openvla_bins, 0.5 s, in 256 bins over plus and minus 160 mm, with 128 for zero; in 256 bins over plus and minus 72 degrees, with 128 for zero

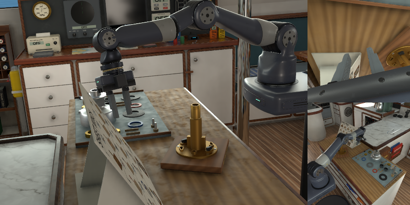R -96 30 1180, 22 97 6, 83 -22 52, 36. Base. Camera 1368, -6 -95 -30

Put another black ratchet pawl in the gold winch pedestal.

84 149 186 135 191 148 83 128 128 128
